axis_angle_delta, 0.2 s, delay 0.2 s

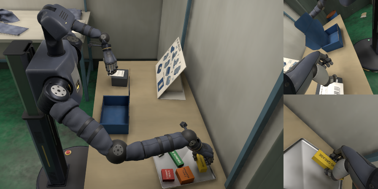R 729 -302 828, 0 0 -100, 99 13 0, 26, tips 18 24 124, 21 66 126, 4 65 126, -13 63 121, -28 62 109. L 259 351 916, 0 0 -100, -34 94 0, 34, tips 15 -23 124, 21 -72 125, 4 -71 125, -12 -72 122, -28 -74 109. Base. Camera 343 -963 1780, 9 77 -63, 100 -8 4

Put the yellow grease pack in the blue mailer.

right position: 0.0 0.0 5.3; gripper: 1.1; thumb: -0.1 3.0 -1.0; index: 0.0 -1.7 -0.5; middle: 0.1 -1.0 -0.3; ring: 0.1 -0.3 -0.1; little: 0.0 0.1 0.0
left position: 0.0 0.0 0.0; gripper: 3.4; thumb: 0.0 0.0 0.0; index: 0.0 0.1 0.0; middle: 0.0 0.0 0.0; ring: 0.0 0.0 0.0; little: 0.0 0.1 0.0
base: 0.0 0.0 0.0
